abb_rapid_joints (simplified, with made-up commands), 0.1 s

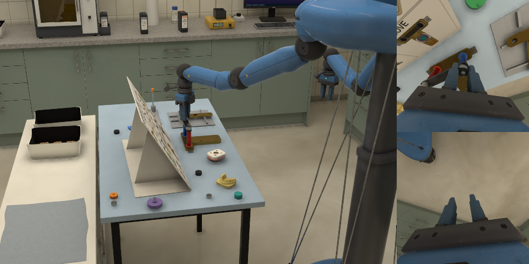R joints 10 30 76 0 -106 60, 600 -307 106, 0 0 -100, 94 34 0, 33. L joints 24 52 38 0 -89 -166, 651 468 111, 0 0 -100, 61 -79 0, 24. Torso joints 789. Base. Camera -1385 1327 1065, 82 -38 -42, -41 -91 0
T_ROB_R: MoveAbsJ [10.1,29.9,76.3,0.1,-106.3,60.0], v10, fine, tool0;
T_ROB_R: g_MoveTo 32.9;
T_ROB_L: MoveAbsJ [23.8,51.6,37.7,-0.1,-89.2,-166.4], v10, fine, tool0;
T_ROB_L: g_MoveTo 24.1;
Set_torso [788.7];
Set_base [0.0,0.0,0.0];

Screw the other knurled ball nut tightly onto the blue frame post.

T_ROB_R: MoveAbsJ [10.2,29.9,76.4,0.2,-106.3,59.9], v10, fine, tool0;
T_ROB_L: MoveAbsJ [23.7,51.4,38.4,-0.1,-89.8,-166.3], v30, fine, tool0;
T_ROB_L: g_MoveTo 39.1;
Set_base [0.1,0.0,0.0];
